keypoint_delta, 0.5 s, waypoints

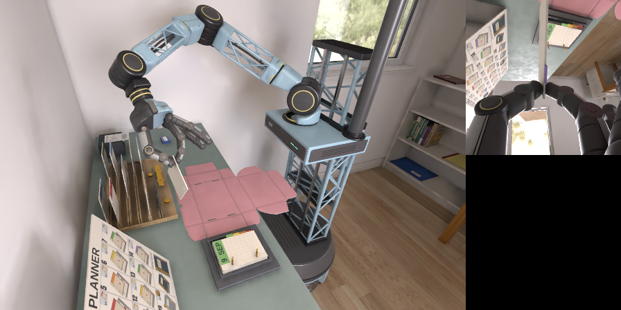R -156 403 590, 49 73 -48, 79 -13 60, 0, tips 0 -13 176, 30 106 170, 0 10 178, -30 106 170. Base. Camera 717, 2 55 84, 100 -3 0

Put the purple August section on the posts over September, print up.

R560548443543430467540433471t500501500i500508495m500497499r500507496
